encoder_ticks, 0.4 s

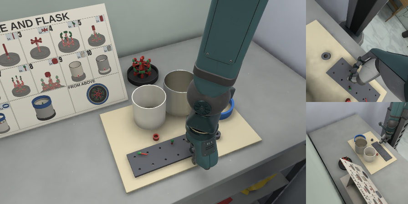R joints -35 53 122 5 -141, 387 190 38, 60 -4 -80, -80 6 -60, 3, tips 20 22 125, 20 39 114, 6 40 64. Torso joints 817. Base. Camera 131 447 573, 61 -34 -72, -50 -87 -1
1648,2654,3437,2101,447,3,20,22,125,20,39,114,6,40,64,817,0,0,2048

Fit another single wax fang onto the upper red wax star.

1664,2610,3420,2163,562,1,21,23,125,20,38,114,6,40,64,817,0,0,2048
